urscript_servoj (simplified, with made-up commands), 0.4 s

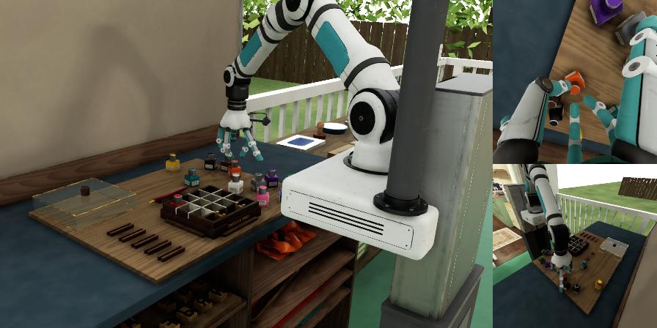R joints 22 45 85 0 50 -83, 630 -224 93, 0 0 -100, 48 88 0, 32, tips 0 -24 147, 112 -36 130, 14 19 147, -14 19 147, -113 -36 129. Torso joints 784. Base. Camera -302 942 560, 57 -76 -32, -79 -61 4
servoj([0.3765, 0.7789, 1.4872, 0.0039, 0.8746, -1.4475])
rq_move(204)
set_thumb([0.000, -0.024, 0.147])
set_index([0.112, -0.036, 0.130])
set_middle([0.014, 0.019, 0.147])
set_ring([-0.014, 0.019, 0.147])
set_little([-0.113, -0.036, 0.129])
set_torso([0.784])
set_base([0.000, 0.000, 0.0000])

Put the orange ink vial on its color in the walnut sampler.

servoj([0.3749, 0.7807, 1.4880, 0.0040, 0.8719, -1.4458])
rq_move(203)
set_thumb([0.000, -0.023, 0.147])
set_ring([-0.015, 0.019, 0.147])
set_little([-0.113, -0.036, 0.130])
